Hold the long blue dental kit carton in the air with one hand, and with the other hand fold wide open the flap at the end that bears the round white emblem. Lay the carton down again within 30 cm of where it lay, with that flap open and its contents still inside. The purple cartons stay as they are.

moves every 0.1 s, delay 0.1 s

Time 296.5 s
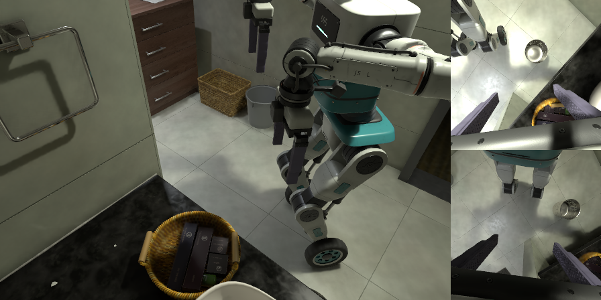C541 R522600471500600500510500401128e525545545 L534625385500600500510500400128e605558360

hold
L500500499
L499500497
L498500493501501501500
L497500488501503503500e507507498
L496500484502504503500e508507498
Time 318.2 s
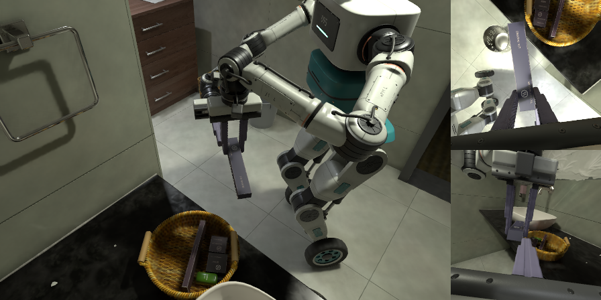C541 R495638418516517403401500484000e527618546 L504638410500600506402501482035e565592370

R497500500
R497501496499501500500 L499499499500499501500
R500501493499502500500
R504502496
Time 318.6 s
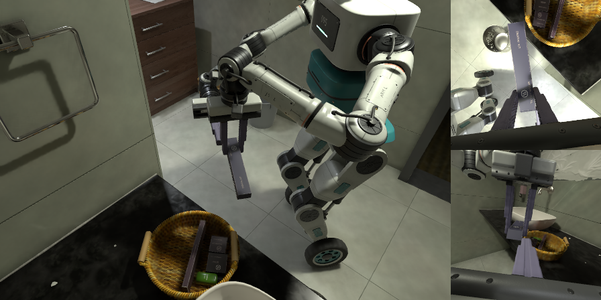C541 R494638418516516403401500484000e527618545 L503638410499600506402500481035e566592369

R505500500
R503498503
R502496504500500500500
R501494505501502501500
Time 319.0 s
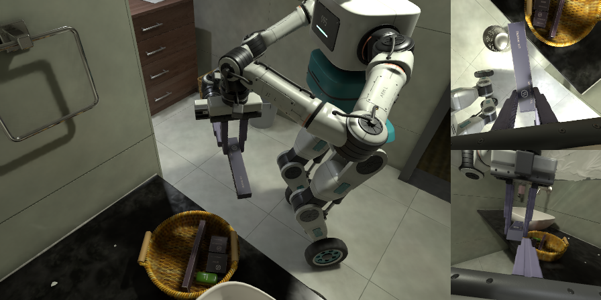C541 R495638418514517402401500485000e527619546 L504638410500600506402501482035e566592369

R501493505501504501500
R502495503
hold
hold
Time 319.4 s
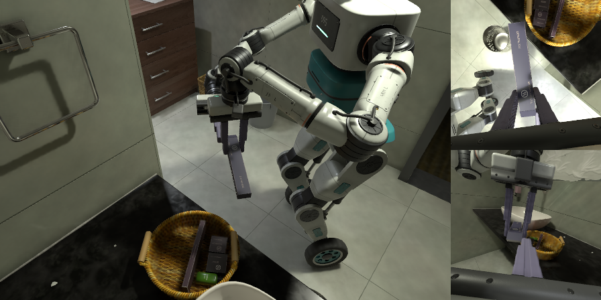C541 R495636419510518402400499490000e526618550 L504638410500600506402501482035e566592369

R501496501501502501500
R501492502503505501500
R502490501505505501500
R503489499505505501500
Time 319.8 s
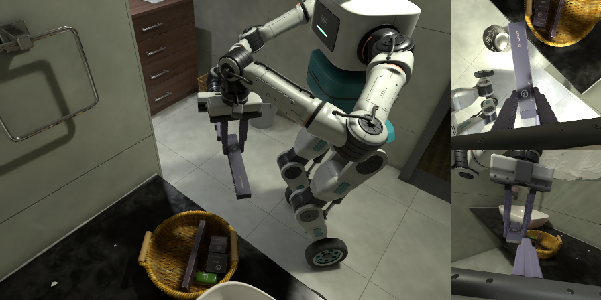C541 R495634420505520402400499494000e524615553 L504638410500600506402501482035e566592369

R503489496505505501500
R504491495504505501500
R504492494503503501500
R505494493503500500500
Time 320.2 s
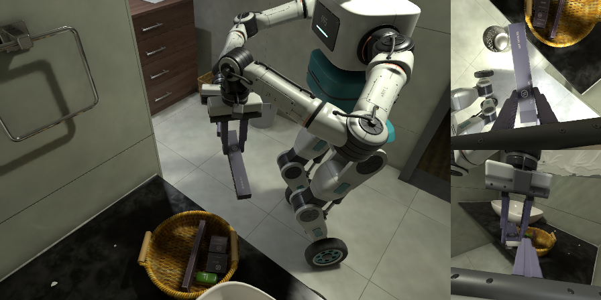C541 R495630419496527404400497504000e519600555 L504638410499600506402501482035e566592369

R505496493
R505498493
R504500494
R504500494
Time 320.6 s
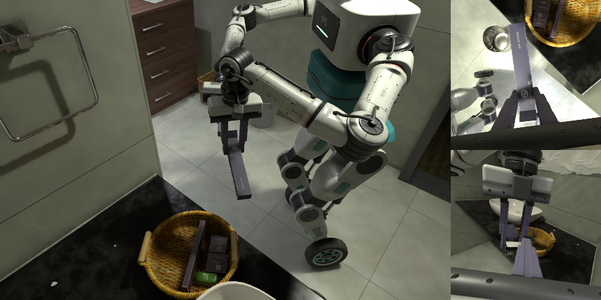C541 R495628416495530405400497505000e517594552 L504638410499600506402500482035e566592369

R500501496
R496501500
R493500508500499500500
R493497515500498500500
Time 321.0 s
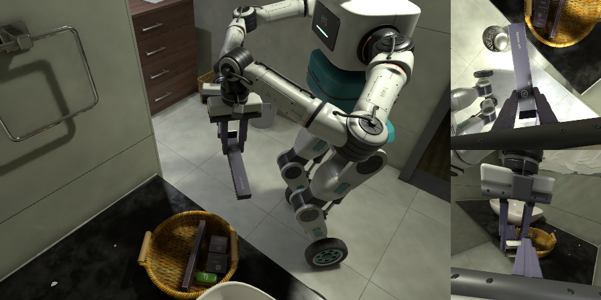C541 R495628415496530405400497504000e518595551 L503638410499600506402500481035e566592369

R494496520500497500500
R493497522500497499500
R494498518500498499500
R496498512500498500500e500499509
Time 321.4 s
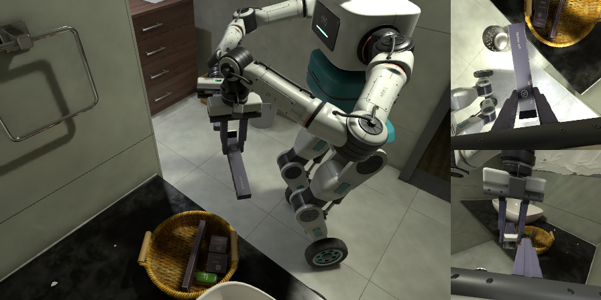C541 R492627423499530405400497500000e518599558 L503638410499600506402500481035e566592369

R498499506500499500500e500498505
hold
hold
hold
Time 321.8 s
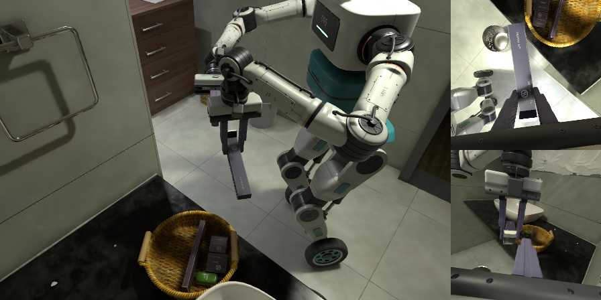C541 R491627426501530405400498498000e518599560 L503638410499600506402500481035e566592369

L497502499499502500500
L492504498499505500500
L486507496498509500500
L481510494497512501500
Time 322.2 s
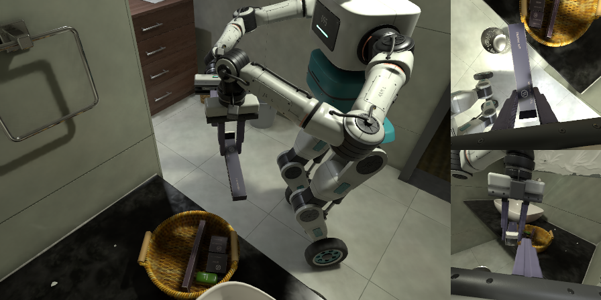C541 R491627426501530405400498499000e518599560 L501639409499600505401500486035e565592370

L477512493497514501500
L474513492497515501500
L473513491496516502500
L474513490496516502500
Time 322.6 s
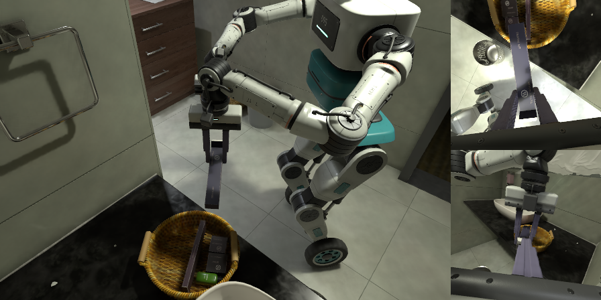C541 R491627426501530405400498499000e518599560 L490645406499600500400499509035e558594375

L474513490496516502500
L473513489496516502500
L473513488496516502500
L473513488496516502500
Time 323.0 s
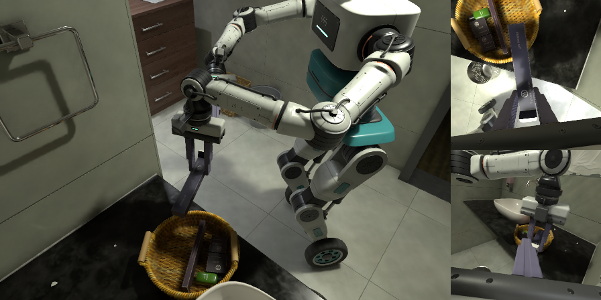C541 R491627426501530405400498499000e518599560 L478651401497600495406499533035e552594380

L472513488496516502500
L472513488496516502500
L473516487496516502500
L475521488496514501500
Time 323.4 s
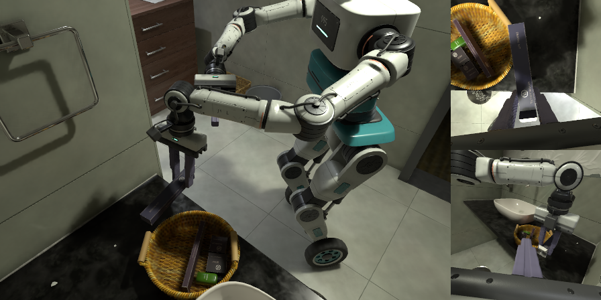C541 R491627426501530405400498499000e518599560 L466657396493599491417499556035e545594388

L482527491498510501500
L489532495499506501500
L495533498
L498530500
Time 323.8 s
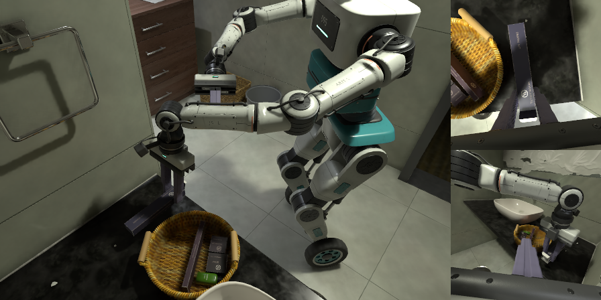C541 R491627426501530405400498499000e518599560 L460670393492599490425501566035e540597397

L500522500
L500514500
L500509500
L499507500
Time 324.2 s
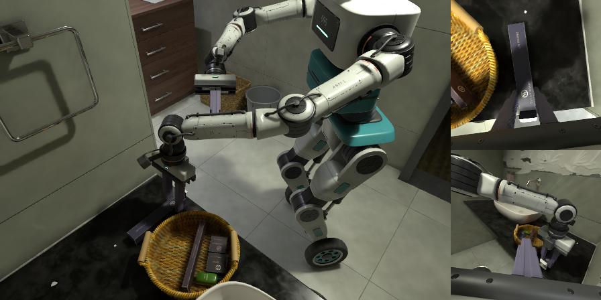C541 R491627426501530405400498499000e518599560 L459678393492599490425501566035e540601400

L500504500
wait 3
L500501500500500500519
hold
hold
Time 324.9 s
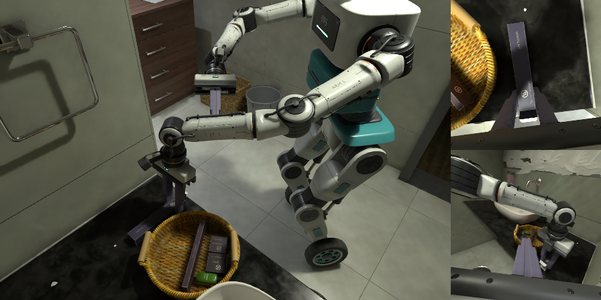C541 R491627426501530405400498499000e518599560 L459680393491599490425500566035e539602400

R500500500
hold
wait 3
L500497500
L501492500
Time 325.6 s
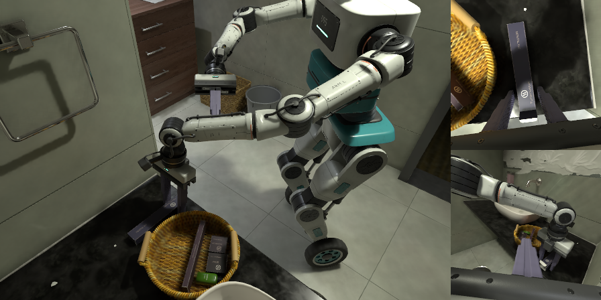C541 R491627426501530405400498499000e518599560 L459680393491599490425500566054e539602400

L501487501
L501483502e504491491
L502476503e503487489
L504467503500500500500
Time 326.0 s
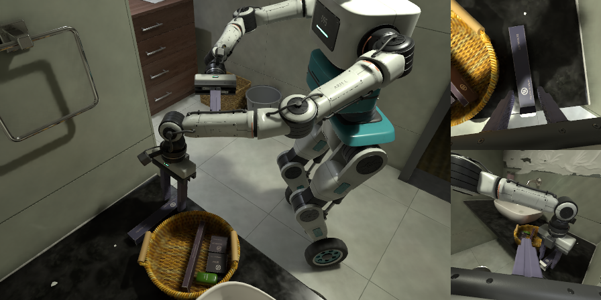C541 R491627426501530405400498499000e518599560 L460675393491599489425500566054e540599397

L504459504
L504455504
L508460497500496500500
L514470483500490500500
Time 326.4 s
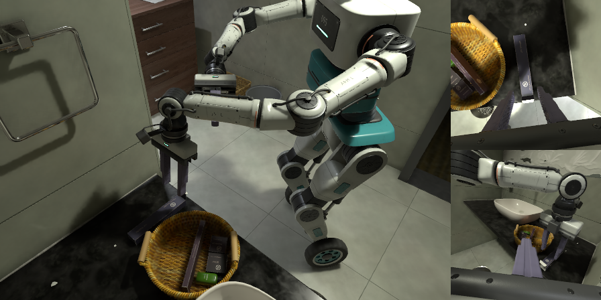C541 R491627426501530405400498499000e518599560 L461657395490599489425500566054e542593392

L517483472500486500500
L518496467499484500500
L519503465499483500500
L519505464499483500500
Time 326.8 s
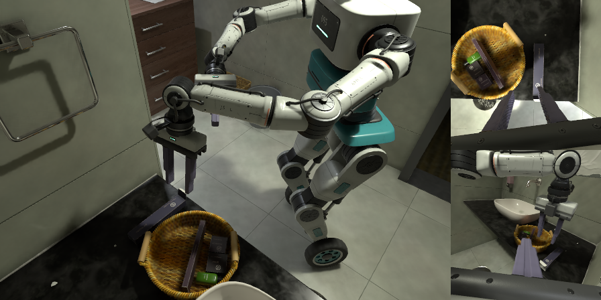C541 R491627426501530405400498499000e518599560 L468649384492599486414500551054e548590384

L519505464499483500500
L519505464499483500500
L515508465499485500500
L509513467500489500500
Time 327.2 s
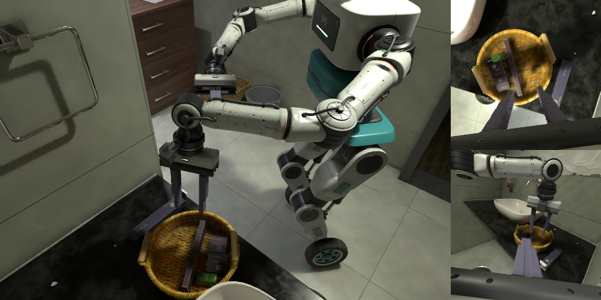C541 R491627426501530405400498499000e518599560 L477651368496599484403500526054e554591377

L504516474500494500500
L501514483
L499508491
L499503497
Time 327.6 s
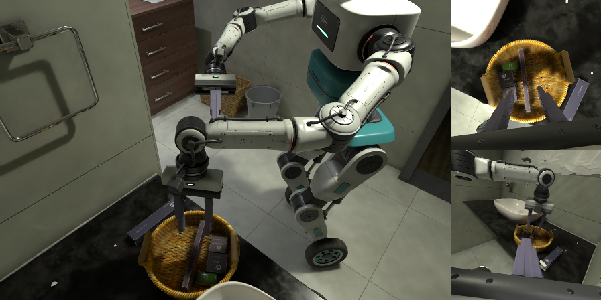C541 R491627426501530405400498499000e518599560 L479657356498599483401500515054e555593377

hold
hold
hold
hold
L499506497501500501497
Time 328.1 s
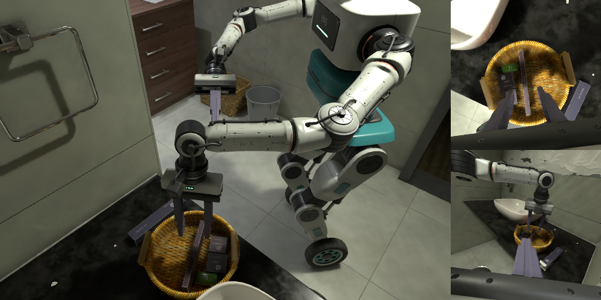C541 R491627426501530405400498499000e518599560 L479658355497599483401500516054e555593377

L498512494502500501500
L498520492503500501500
L497526492504500502500
L497528494503500502497
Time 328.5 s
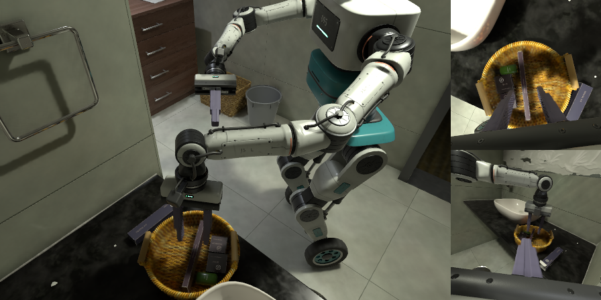C541 R491627426501530405400498499000e518599560 L478663353496599486401499516051e554594379

L497526497501500502500
L496522500500500503497
L494516501500500504500
L490508501500500505497
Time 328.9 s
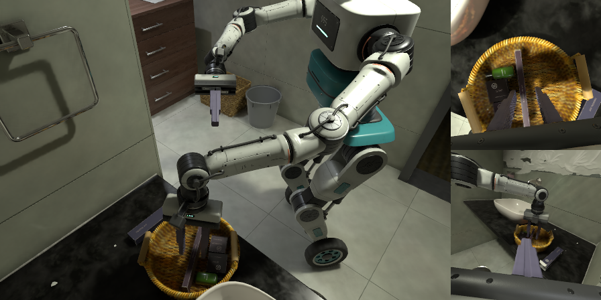C541 R491627426501530405400498499000e518599560 L477674352493599489401495515045e553599381

L485502502501500506500e498498501
L484500503501500506497
L484498502501500506500
L486498502501500506497
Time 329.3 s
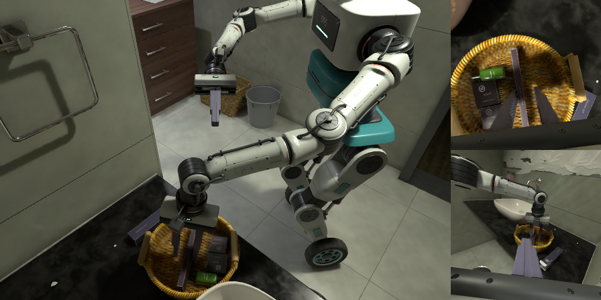C541 R491627426501530405400498499000e518599560 L471677353485598490402487515039e552599382

L489499501500500506500
L498500499500500505500
L507500498501500504500
L512500499501500504500
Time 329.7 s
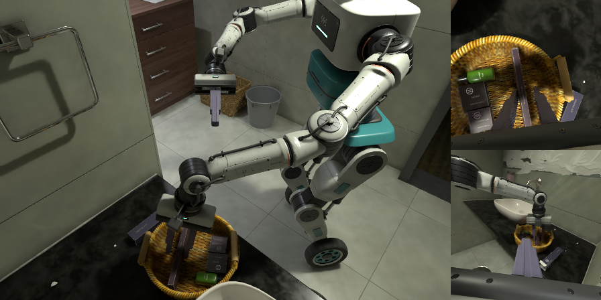C541 R491627426501530405400498499000e518599560 L467676353477597491404478515036e554600380

L512499499
L512499498
L511500499
L511500499
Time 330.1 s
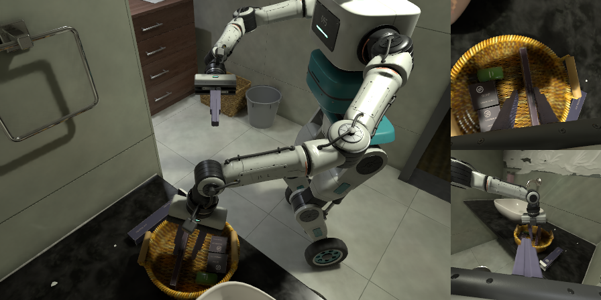C541 R491627426501530405400498499000e518599560 L472676352473596491404475515036e563601373

L511499498
L508496499500500499500
L505491501500500497500
L502488510502501493500
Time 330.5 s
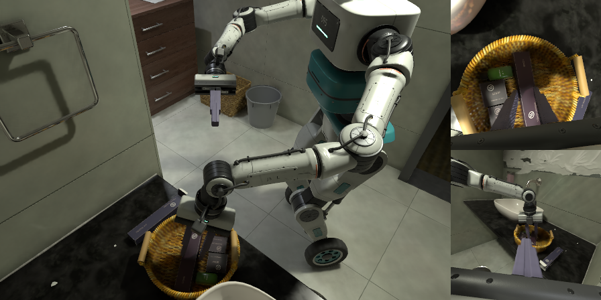C541 R491627426501530405400498499000e518599560 L477675352474596491404475515036e568601370

L501488519503501490500
L501489528504501489500
L502491530505501489500
L501493525504501491500
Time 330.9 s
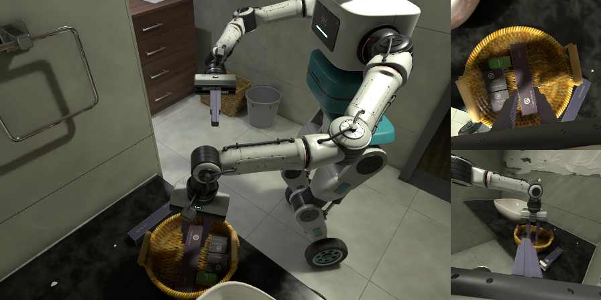C541 R491627426501530405400498499000e518599560 L477670359487599496402487515036e561598374

L501496518503500494500
L500498509502500497500
hold
L500500500
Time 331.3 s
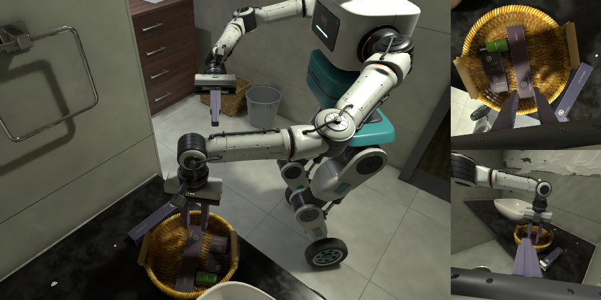C541 R491627426501530405400498499000e518599560 L478668368496600501401496516036e555597379

hold
L500500500500500499512
L500502501502499497500
L501504504505498496500
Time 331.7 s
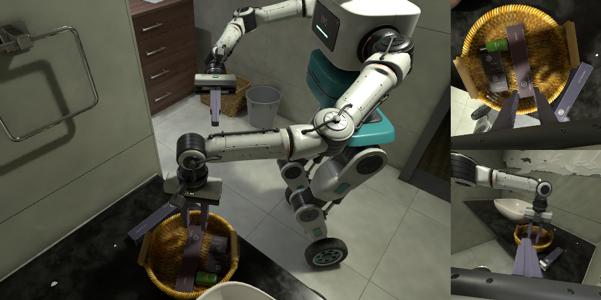C541 R491627426501530405400498499000e518599560 L478668368497600501401497516036e554597379

L501507506
L500510506
L500512504
L500513502
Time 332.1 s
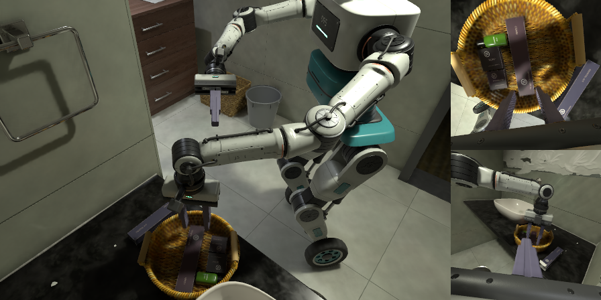C541 R491627426501530405400498499000e518599560 L478671370501600505401500514048e551598383

L500513500
L500513500
L500510500
L500507499
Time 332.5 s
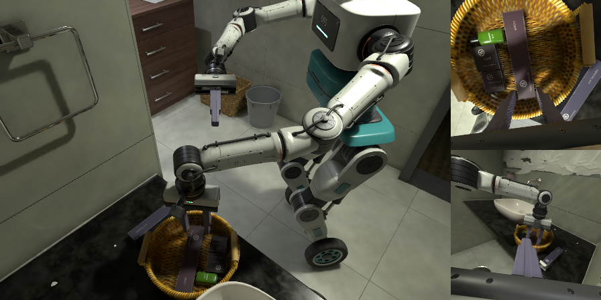C541 R491627426501530405400498499000e518599560 L478676370501600505401500514048e550600384

hold
hold
hold
L500500500500500500497
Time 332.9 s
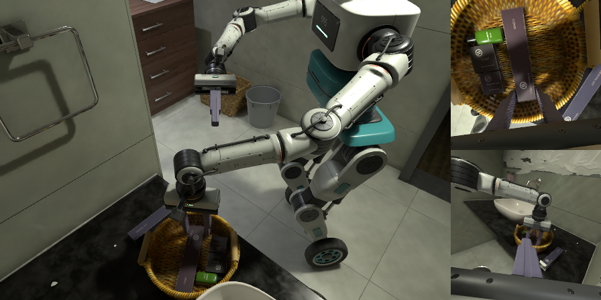C541 R491627426501530405400498499000e518599560 L478678370501600505401500514048e550601385

hold
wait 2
L500500500500500500497
hold
L500500500500500500497
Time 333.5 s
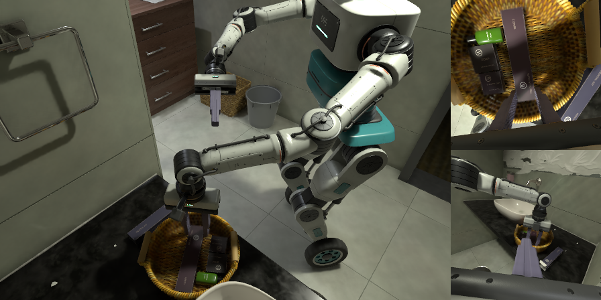C541 R491627426501530405400498499000e518599560 L478678370501600505401500514041e550601385

hold
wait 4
L500499500497500500500
L500499500493500501500
L500498499491500501500
